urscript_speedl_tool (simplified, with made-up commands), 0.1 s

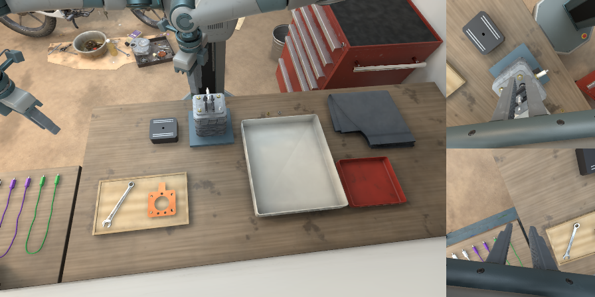R -515 587 355, 0 100 0, 91 0 -41, 33. L -79 589 520, 1 100 0, 38 -1 92, 18. Base. Camera 813, 2 90 44, 100 -2 0

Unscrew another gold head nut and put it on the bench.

right: speedl(in_tool([0.003, 0.005, -0.003, 0.00, 0.00, 0.00]), a=5)
right: rq_move(189)
left: speedl(in_tool([0.000, 0.000, 0.000, 0.00, 0.00, 0.00]), a=5)
left: rq_move(219)
set_base([0.000, 0.000, 0.00])
